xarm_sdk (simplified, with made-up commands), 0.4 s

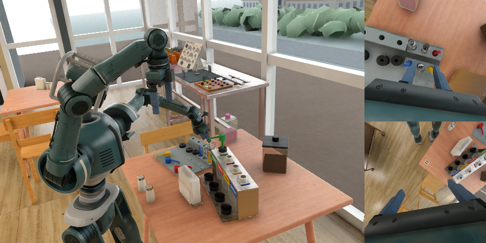R 406 -94 1466, 0 0 -100, 0 100 0, 110. L 343 656 967, 24 31 -92, 79 -61 0, 42. Base. Camera 788 -996 1804, -31 87 -38, 95 30 -8
right.set_servo_cartesian([405.6, -93.8, 1466.4, 180.0, 0.0, 180.0])
right.set_gripper_position(850)
left.set_servo_cartesian([342.5, 656.2, 967.0, -179.9, -23.1, 52.5])
left.set_gripper_position(321)
base.move(0.0, 0.0, 0.0)

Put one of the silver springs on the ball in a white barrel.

right.set_servo_cartesian([405.8, -93.7, 1466.3, 180.0, 0.0, 180.0])
left.set_servo_cartesian([326.4, 650.5, 948.9, -180.1, -23.7, 52.3])
base.move(-0.2, 0.0, 0.0)
